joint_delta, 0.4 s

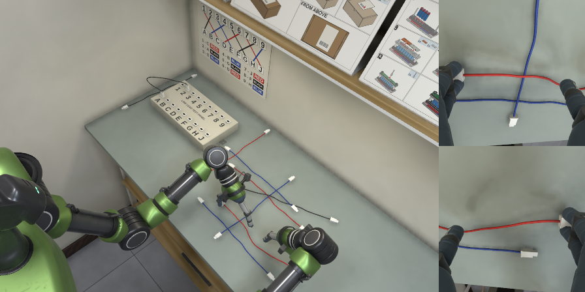R joints 1 27 87 51 -108 107, 614 -135 37, 0 13 -99, 2 -99 -13, 121, tips 0 -70 145, 12 68 146, -12 68 147. L joints -4 26 87 49 -102 112, 614 81 33, 0 -14 -99, 3 -99 14, 121, tips 0 70 146, 12 -68 147, -12 -68 147. Torso joints 519. Base. Camera 98 -423 1218, 43 49 -76, 75 -66 0

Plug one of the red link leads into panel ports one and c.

R497513521508481530501t500500500i500501499m500501499 L497513522505479528501t500501500i500499499m500499499 B500500500
